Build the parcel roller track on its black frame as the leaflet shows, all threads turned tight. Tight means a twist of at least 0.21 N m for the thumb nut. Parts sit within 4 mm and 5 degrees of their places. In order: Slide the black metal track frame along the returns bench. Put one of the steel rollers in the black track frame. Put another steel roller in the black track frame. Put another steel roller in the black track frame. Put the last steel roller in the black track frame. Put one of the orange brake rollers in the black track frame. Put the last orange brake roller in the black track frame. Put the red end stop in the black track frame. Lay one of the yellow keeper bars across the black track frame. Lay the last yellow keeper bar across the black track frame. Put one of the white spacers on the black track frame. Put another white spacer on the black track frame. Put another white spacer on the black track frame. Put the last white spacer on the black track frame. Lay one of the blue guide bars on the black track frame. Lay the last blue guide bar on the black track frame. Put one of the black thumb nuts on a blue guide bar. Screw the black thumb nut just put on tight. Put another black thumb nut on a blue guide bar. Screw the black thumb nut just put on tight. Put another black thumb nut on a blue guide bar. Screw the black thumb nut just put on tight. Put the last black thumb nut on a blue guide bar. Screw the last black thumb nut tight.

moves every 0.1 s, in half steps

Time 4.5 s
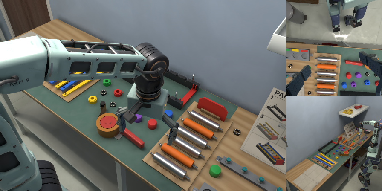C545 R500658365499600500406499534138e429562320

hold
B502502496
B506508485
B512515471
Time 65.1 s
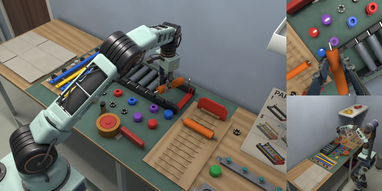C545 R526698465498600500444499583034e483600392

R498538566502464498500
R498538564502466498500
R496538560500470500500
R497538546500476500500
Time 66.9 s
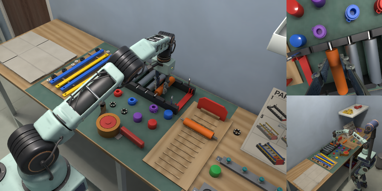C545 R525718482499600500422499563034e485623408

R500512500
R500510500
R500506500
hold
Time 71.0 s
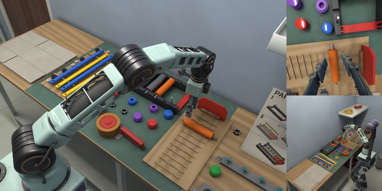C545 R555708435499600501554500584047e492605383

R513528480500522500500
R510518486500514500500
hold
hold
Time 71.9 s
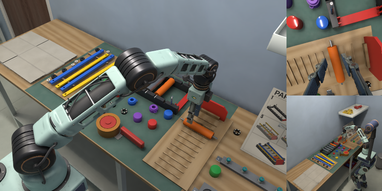C545 R557713432499600501563500578047e493607383

R498534502
R498542502500502500500
R500540500
R500534500
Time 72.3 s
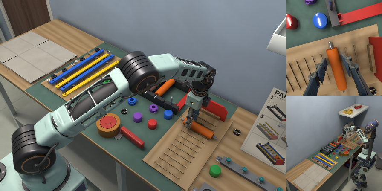C545 R557722432499600501564500577047e495611384

R500524500
R500514500
R500506500
hold
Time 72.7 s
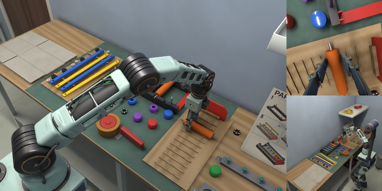C545 R557725432499600501564500577047e495613384

hold
R500500500500500500460
R500500500500500500460
R500500500500500500460
R500500500500500500460
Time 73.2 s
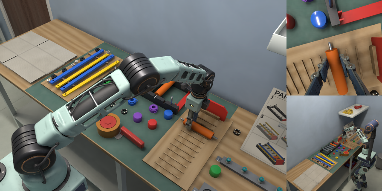C545 R557725432499600501564500577035e495613384

R500500500500500500490
R500500500500500500490
R500500500500500500490
hold
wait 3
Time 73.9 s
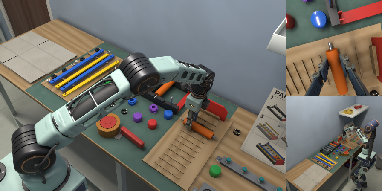C545 R557725432499600501564500577034e495613384

R500490500
R500480500500498500500
R498464502500494500500
R496454506500490500500e494480490
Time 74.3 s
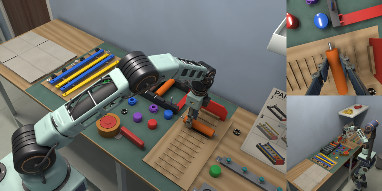C545 R556719432499600501561500579034e495611384

R494450510498482498500
R494454512498474500500
R491456520500466500500
R491458518500464500500
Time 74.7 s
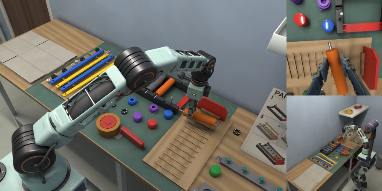C545 R555710436499600501543500590034e493607383

R489460518500464500500
R491458520500464500500
R489460520500464500500
R489460520500464500500
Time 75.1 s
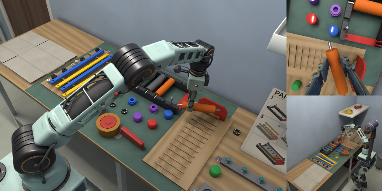C545 R552701440499600501517499599034e491604383

R489462520500464500500
R491462520498466500500
R489468524500464500500
R485478530500464500500
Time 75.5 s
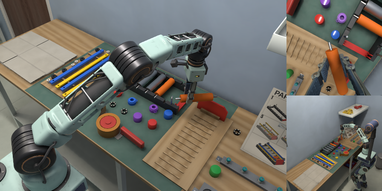C545 R550694445498600501490499599034e490603384

R481488535500464500500
R479494541500464500500
R479498541500464500500
R481500539500464498500e500514516
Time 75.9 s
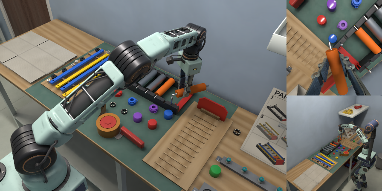C545 R546692453498600500463499593034e489606388

R479500541500464498500e500514516
R479500541500464500500
R479500541502464500500
R479500541502464500500
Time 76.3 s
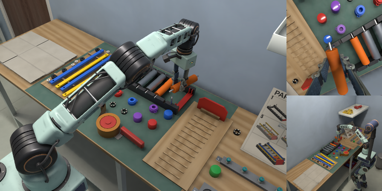C545 R541693462499600501439499579034e489609393

R479510539500468500500
R481526539500472500500
R485548534500478498500
R487564528502484498500
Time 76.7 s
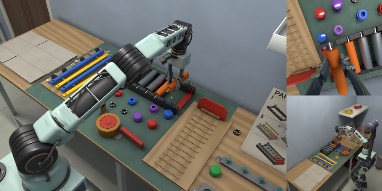C545 R537700470499600500424499565034e488615399

R491568518502490500500
R494560512
R496542506
R498522502
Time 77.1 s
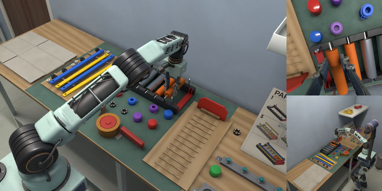C545 R536712472498600501423498563034e489620401

R500506500
hold
hold
R500502500
R500508502498500500500
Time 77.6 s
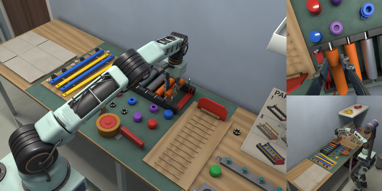C545 R536713472498600501423498563034e489621401

R500516502
R500520502
R500520502
R500516502
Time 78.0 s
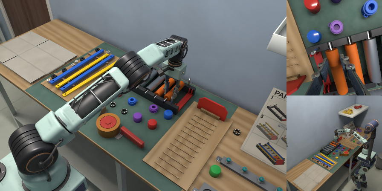C545 R536717473498600500423499563034e490624403

R500514502
R500512500
R500510500
R500506500
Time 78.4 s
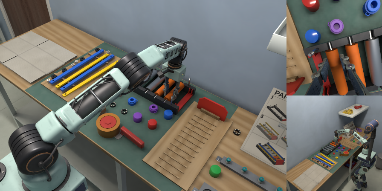C545 R536720473498600500423499563034e490625403

hold
hold
hold
R500500500
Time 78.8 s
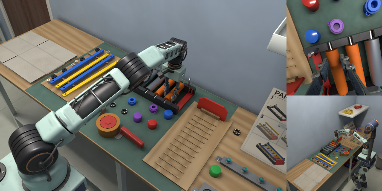C545 R536720473498600500423499563034e490625403

R500500500500500500510
R500500500500498502509
hold
R500502500500500500500
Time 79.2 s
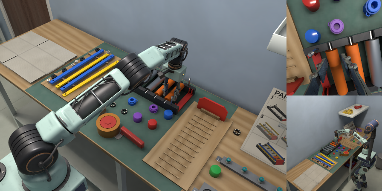C545 R536720473498600500422498563043e490626403

R500500500
hold
hold
hold
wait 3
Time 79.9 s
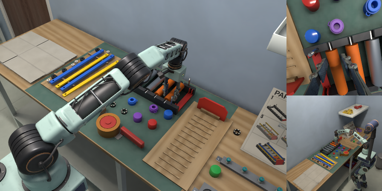C545 R536720473498600500422498563043e490626403

R500490500
R500480500500502500486
R502466498500506500500
R506456498500510500500
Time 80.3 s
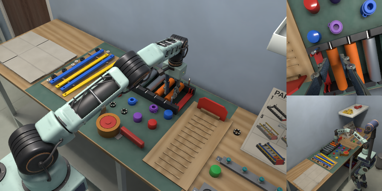C545 R537715473498600500424498565031e490623403

R514452496502520498500
R518454493504528496500
R520458491504532498500
R522460491504536498500e504484486
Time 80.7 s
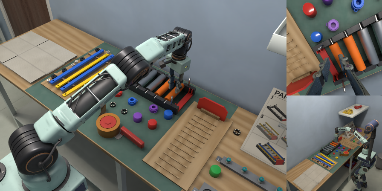C545 R540705471500600502440498580029e489618401

R524462489504536498500
R524460489506536498500
R520460491506536498500
R522462491504536498500
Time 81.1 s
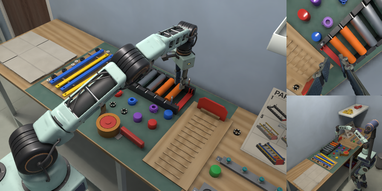C545 R545696469503600506464496593029e489614398

R526466489506536500500
R528472489506536500500
R534478485506536498500
R536488485506536498500
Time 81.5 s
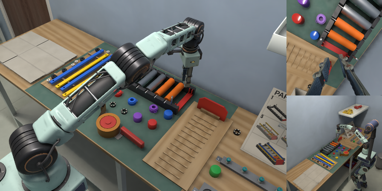C545 R552691466506599509491492599029e489612396

R540496485508536500500
R541500483508536502500
R543500483506536500500
R543502483506536500500
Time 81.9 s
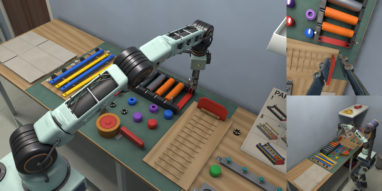C545 R561691463508599512518487597029e491614395

R541504483508534500500
R543506483508536502500
R542508485508536502500
R542514485508536502500
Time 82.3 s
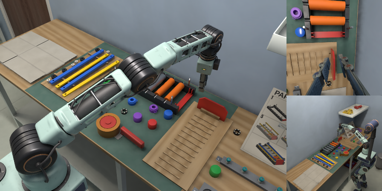C545 R570692459510598515544482588029e494620394

R538510485508532500500
R534510485508528500500
R526508489506522502500
R516506494504514502500
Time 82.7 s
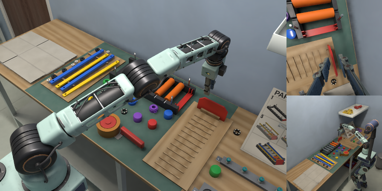C545 R577694456512598518561479577029e496624393

R508502500
hold
hold
hold
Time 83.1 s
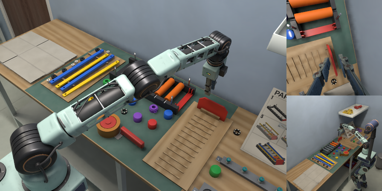C545 R578695456512598518562479576029e497625393

R498506500
R498516498
R498530498
R496538498
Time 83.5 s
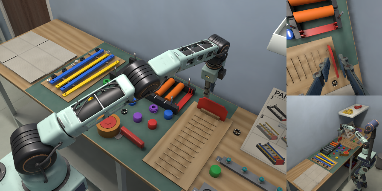C545 R577699456512598518562479576029e497624392

R498540500
R500536500500502498500
R502530502
R502522502500500500500
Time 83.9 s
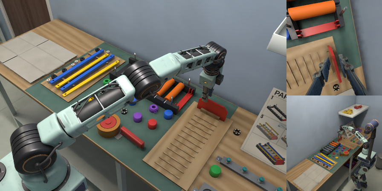C545 R577706456513598518562478575029e497625392

R504516502
R502510502
R500504502
hold
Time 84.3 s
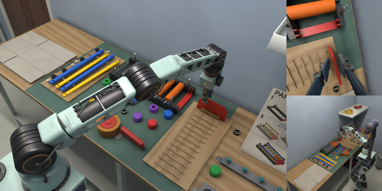C545 R577708456513598518562478575029e498627393

hold
R500500500500500500471
hold
hold
hold
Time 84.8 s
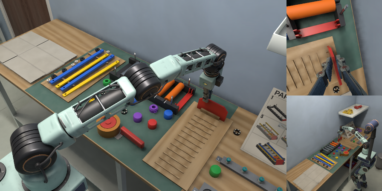C545 R577708456513598518562478575008e498627393

hold
hold
hold
hold
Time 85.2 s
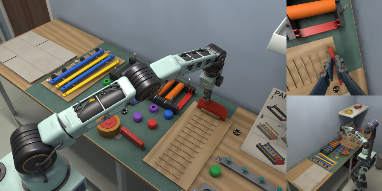C545 R577708456513598518562478575007e498627393

hold
hold
R500490500
R500478500
R498462500500498500500
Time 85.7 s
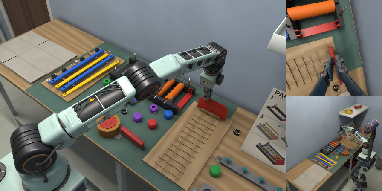C545 R577705456512598518562479575007e498627393

R494456498498492500500
R488456496498484500500
R480466493496478500500
R474478491496470500500
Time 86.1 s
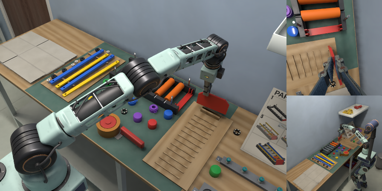C545 R574697455510598517551480584007e496622391

R472486491496464502500e499478480
R472488491496464502500e501482480
R470488491496464502500e499478482
R468486489496464502500e498478484
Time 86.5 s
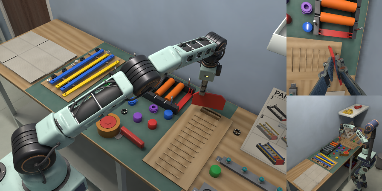C545 R567694453504598517526482595007e496616387

R468488491496462502500
R470490491498462502500
R468490491498464502500
R468488493498464502500
